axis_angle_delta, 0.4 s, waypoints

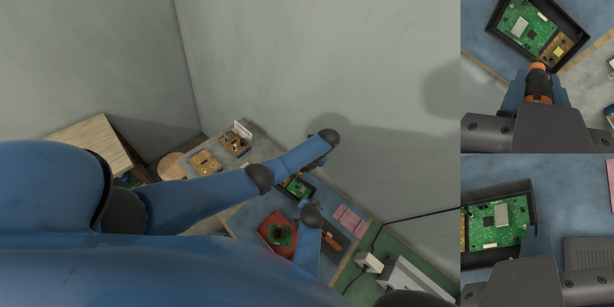R 445 -290 846, 62 -27 -74, -40 -92 0, 2. L 552 -210 964, 0 0 -100, -6 100 0, 33. Base. Camera 98 21 1622, 54 17 -83, 30 -95 0

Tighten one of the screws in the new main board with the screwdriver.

right position: 0.0 0.0 0.0; rotation: -0.09 0.99 0.07 0.7; gripper: 0.0
left position: -0.1 0.2 0.4; rotation: 0.00 0.00 1.00 41.4; gripper: 2.3
base: 0.0 0.0 0.0
